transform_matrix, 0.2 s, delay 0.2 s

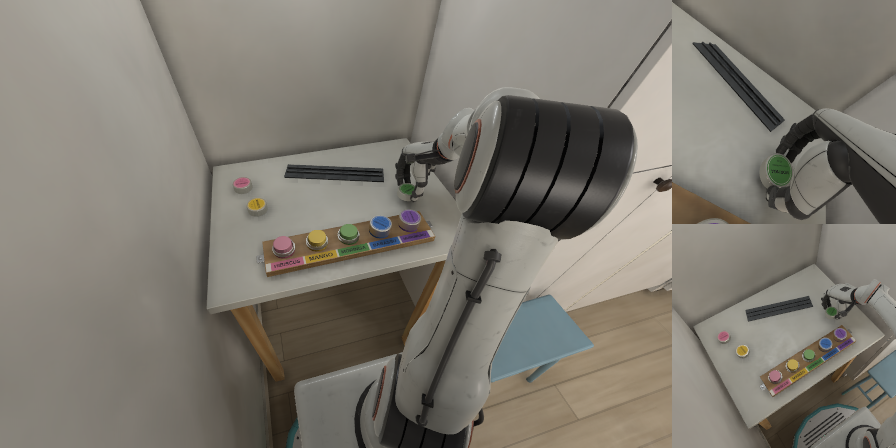R 606 -251 43, 0 0 -100, 100 -2 0, 52, tips 21 29 177, 34 104 178, 9 102 178, -14 57 85, -30 57 77. Camera 18 135 622, 65 -17 -75, -25 -97 0
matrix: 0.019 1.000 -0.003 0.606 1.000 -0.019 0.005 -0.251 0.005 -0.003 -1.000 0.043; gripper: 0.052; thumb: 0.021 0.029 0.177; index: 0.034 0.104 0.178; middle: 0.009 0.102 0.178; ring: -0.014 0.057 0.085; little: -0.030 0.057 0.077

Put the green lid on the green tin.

matrix: 0.065 0.998 -0.006 0.569 0.998 -0.065 0.004 -0.181 0.003 -0.006 -1.000 0.086; gripper: 0.037; thumb: 0.023 0.045 0.174; index: 0.033 0.095 0.177; middle: 0.009 0.095 0.176; ring: -0.014 0.059 0.081; little: -0.031 0.059 0.072
